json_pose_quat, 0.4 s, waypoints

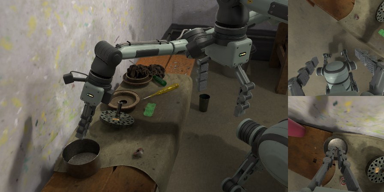R 797 -305 126, 40 -5 -92, -61 -76 -23, 10. L 515 -71 268, 0 0 -100, 0 -100 0, 116. Camera 916 304 614, -40 -75 -53, -88 48 -2
{"right": {"position": [0.797, -0.305, 0.126], "rotation": [0.050, -0.916, 0.344, -0.199], "gripper": 0.010}, "left": {"position": [0.515, -0.071, 0.268], "rotation": [0.000, -1.000, 0.000, 0.000], "gripper": 0.116}}

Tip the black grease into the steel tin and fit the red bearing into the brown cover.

{"right": {"position": [0.804, -0.296, 0.118], "rotation": [0.050, -0.916, 0.344, -0.200], "gripper": 0.000}}
